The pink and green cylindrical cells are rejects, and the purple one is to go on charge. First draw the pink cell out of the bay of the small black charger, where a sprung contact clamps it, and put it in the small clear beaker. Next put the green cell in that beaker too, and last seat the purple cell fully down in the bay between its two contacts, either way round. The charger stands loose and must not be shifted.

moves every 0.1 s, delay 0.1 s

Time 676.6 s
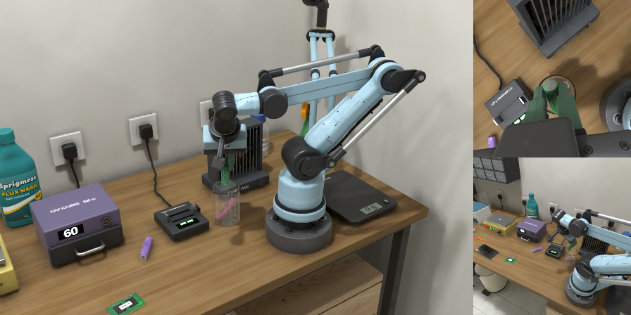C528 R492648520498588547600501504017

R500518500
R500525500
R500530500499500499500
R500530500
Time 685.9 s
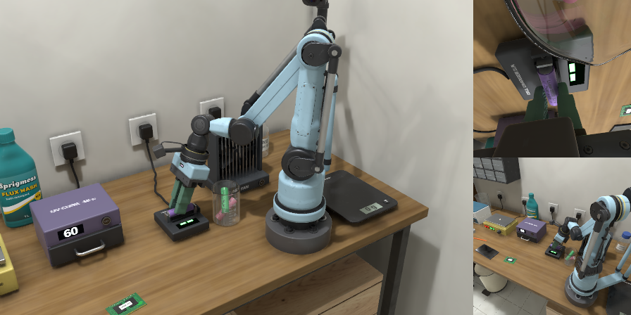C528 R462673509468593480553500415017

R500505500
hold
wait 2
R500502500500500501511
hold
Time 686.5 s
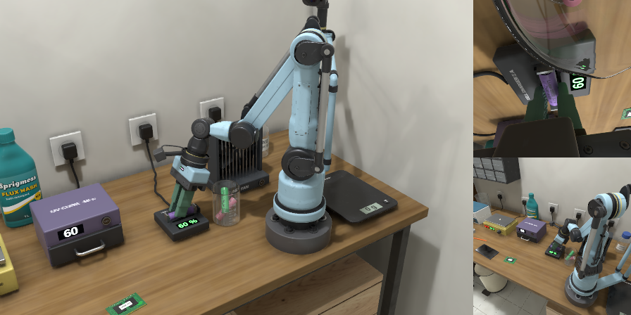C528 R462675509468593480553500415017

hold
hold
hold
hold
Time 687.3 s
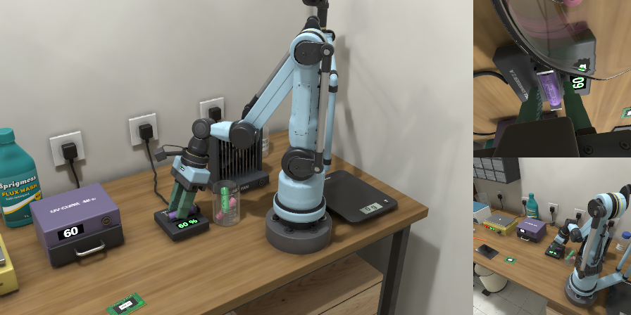C528 R462674509467592479553500415031

R503470502500500500505
R505460503
R506455503500500500503
R506456503
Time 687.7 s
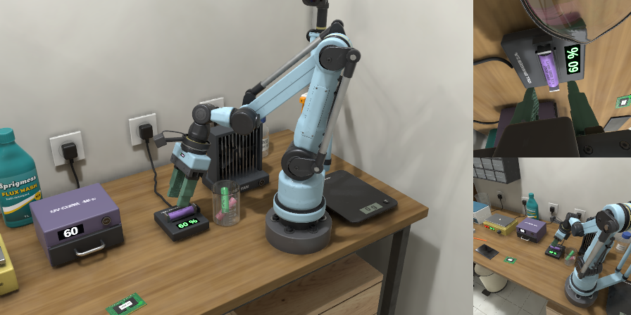C528 R463666510467592480553500415041

R505464503
R504475502
R502486501
R501494501
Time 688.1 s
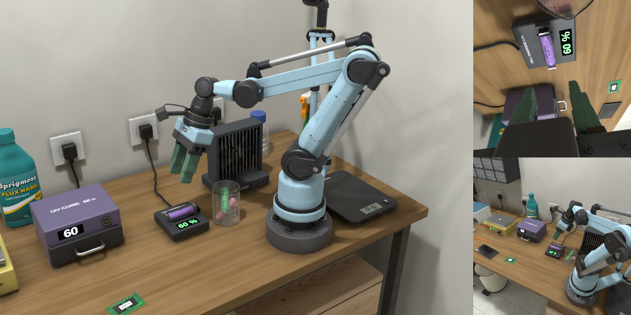C528 R465649511467592480553500415044

hold
hold
hold
hold
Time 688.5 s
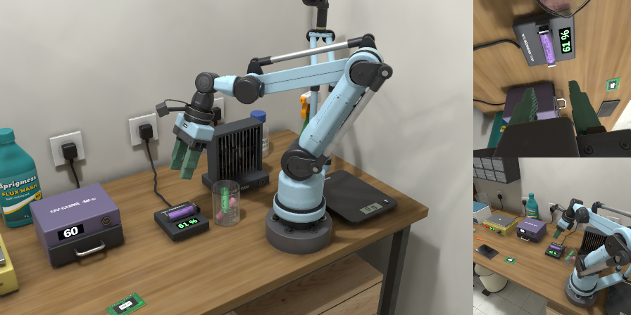C528 R466648511467592480553500415044

hold
hold
hold
hold
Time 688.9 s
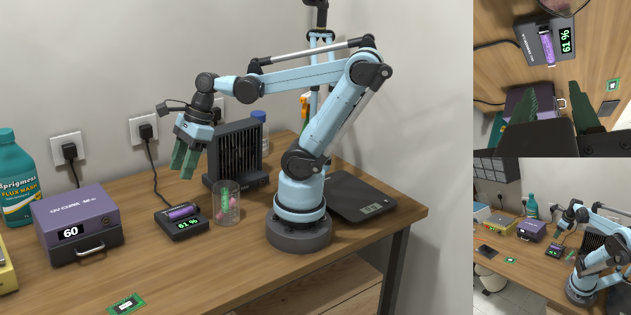C528 R466648511467592480553500415044

hold
hold
hold
hold
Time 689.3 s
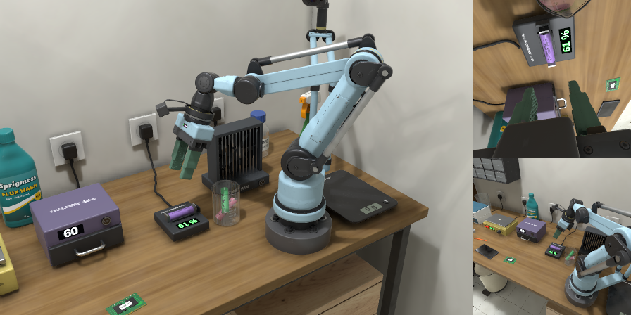C528 R466648511467592480553500415044

done
